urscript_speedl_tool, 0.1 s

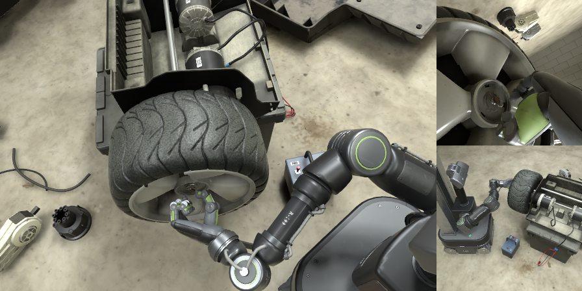R -131 694 260, -16 -12 98, -93 36 -11, 13, tips 19 30 97, 21 69 97, 7 50 70, -12 46 64, -26 44 58. Camera 1119, -9 88 47, 99 10 0

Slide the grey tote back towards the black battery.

speedl(in_tool([-0.030, -0.021, -0.046, -0.45, -0.36, 0.04]), a=5)
rq_move(215)
set_thumb([0.000, 0.000, 0.000])
set_index([0.000, 0.000, 0.000])
set_middle([0.000, 0.000, 0.000])
set_ring([0.000, 0.000, 0.000])
set_little([0.000, 0.000, 0.000])
